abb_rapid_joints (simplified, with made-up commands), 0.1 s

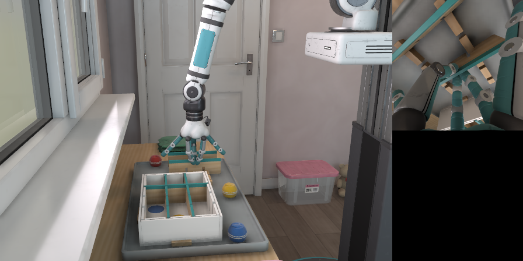R joints 7 70 95 1 15 -106, 544 -61 798, 0 0 -100, -13 99 0, 6, tips 0 -12 148, 109 -35 133, 6 8 150, -7 8 148, -112 -36 130. Torso joints 878. Base. Camera 512 1178 1256, 2 -96 -27, -100 -2 -1
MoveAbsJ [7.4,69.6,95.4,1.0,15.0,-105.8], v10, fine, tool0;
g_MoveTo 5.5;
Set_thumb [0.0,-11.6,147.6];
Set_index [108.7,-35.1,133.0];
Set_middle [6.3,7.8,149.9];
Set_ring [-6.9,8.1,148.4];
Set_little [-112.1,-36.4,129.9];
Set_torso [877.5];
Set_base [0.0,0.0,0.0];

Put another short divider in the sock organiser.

MoveAbsJ [7.4,69.3,95.7,1.0,15.0,-105.8], v20, fine, tool0;
g_MoveTo 0.0;
Set_thumb [0.0,7.1,135.5];
Set_index [110.2,-36.1,132.0];
Set_middle [-5.6,-8.1,135.4];
Set_ring [3.6,-4.9,136.4];
Set_little [-109.6,-35.9,131.9];
Set_base [-0.1,0.0,0.0];
